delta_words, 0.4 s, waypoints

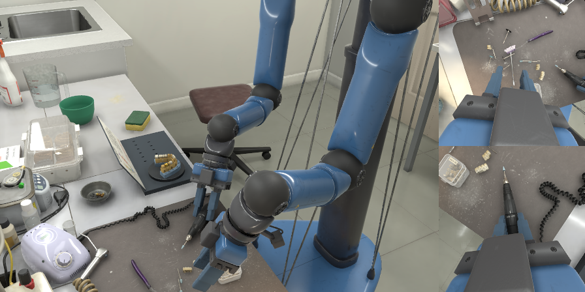R -44 694 781, -22 82 -53, -92 -1 39, 26. L -36 614 522, -50 87 -1, -1 0 100, 40. Base. Camera 716, 0 53 85, 100 1 0

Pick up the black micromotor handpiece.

R up 60 tipaway 0 close 12 L right 0 B500500500
